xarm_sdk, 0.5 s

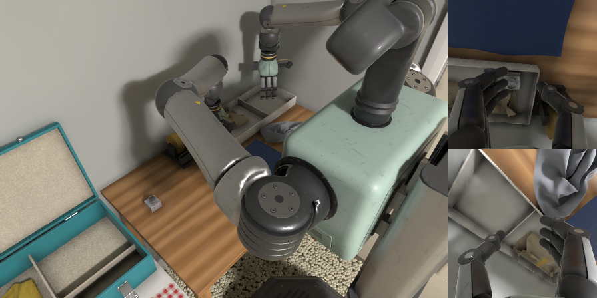R 604 -398 140, -1 0 -100, -76 64 1, 59, tips 0 -39 145, 23 38 146, 0 38 146, -23 38 146. L 569 -78 91, 0 -2 -100, -2 100 -2, 49, tips 0 34 145, 23 -33 146, 0 -33 147, -23 -32 146. Base. Camera -94 495 886, 53 -49 -69, -70 -72 -3
right.set_servo_cartesian([603.9, -397.7, 139.7, 179.6, -0.3, -130.1])
right.set_gripper_position(399)
right.move_thumb(0.0, -39.0, 144.7)
right.move_index(23.0, 37.5, 146.3)
right.move_middle(0.0, 37.8, 146.4)
right.move_ring(-23.0, 37.7, 146.4)
left.set_servo_cartesian([568.8, -78.5, 90.9, -178.9, -0.3, -178.8])
left.set_gripper_position(329)
left.move_thumb(0.0, 33.8, 144.8)
left.move_index(23.0, -32.5, 146.4)
left.move_middle(0.0, -32.7, 146.5)
left.move_ring(-23.0, -32.2, 146.5)
base.move(0.0, 0.0, 0.0)

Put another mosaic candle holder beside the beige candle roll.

right.set_servo_cartesian([603.5, -398.4, 139.7, 179.6, -0.3, -130.1])
right.set_gripper_position(398)
right.move_thumb(0.0, -39.4, 144.6)
right.move_index(23.0, 37.2, 146.3)
right.move_middle(0.0, 37.5, 146.4)
right.move_ring(-23.0, 37.4, 146.4)
left.set_servo_cartesian([540.3, -17.8, 96.3, -175.8, -0.2, -178.8])
left.set_gripper_position(330)
left.move_thumb(0.0, 33.9, 144.8)
left.move_index(23.0, -33.1, 146.4)
left.move_middle(0.0, -32.6, 146.5)
left.move_ring(-23.0, -32.1, 146.5)
base.move(0.2, 0.0, 0.0)
